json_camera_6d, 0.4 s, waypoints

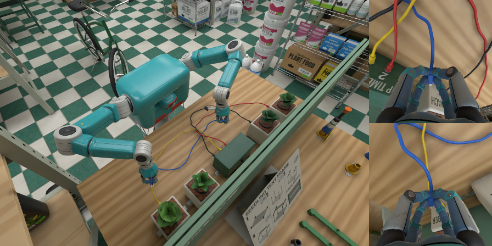R -158 268 871, 4 73 69, 74 44 -51, 12, tips 0 -10 122, 11 0 122, 0 15 124, -14 0 124. L 226 -16 1069, 20 61 76, -58 -56 60, 12, tips 0 11 122, 11 0 122, 0 -14 123, -14 0 123. Base. Camera 1791, -3 -59 -80
{"right": {"position": [-0.158, 0.268, 0.871], "rotation": [0.670, -0.529, 0.522, 0.742, 0.441, -0.505], "gripper": 0.012, "thumb": [0.000, -0.010, 0.122], "index": [0.011, 0.000, 0.122], "middle": [0.000, 0.015, 0.124], "ring": [-0.014, 0.000, 0.124]}, "left": {"position": [0.226, -0.016, 1.069], "rotation": [-0.791, 0.563, -0.239, -0.577, -0.556, 0.599], "gripper": 0.012, "thumb": [0.000, 0.011, 0.122], "index": [0.011, 0.000, 0.122], "middle": [0.000, -0.014, 0.123], "ring": [-0.014, 0.000, 0.123]}, "base": [0.000, 0.000, 0.000]}

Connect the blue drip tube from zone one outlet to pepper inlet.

{"right": {"position": [-0.084, 0.229, 0.911], "rotation": [0.341, -0.678, 0.651, 0.934, 0.165, -0.317], "gripper": 0.000, "thumb": [0.000, 0.013, 0.105], "index": [-0.021, 0.000, 0.095], "middle": [0.000, -0.022, 0.094], "ring": [0.022, 0.000, 0.094]}, "left": {"position": [0.218, 0.019, 1.076], "rotation": [-0.951, 0.308, -0.041, -0.251, -0.683, 0.686], "gripper": 0.000, "thumb": [0.000, -0.008, 0.109], "index": [-0.016, 0.000, 0.101], "middle": [0.000, 0.016, 0.101], "ring": [0.015, 0.000, 0.101]}, "base": [0.000, 0.000, 0.000]}
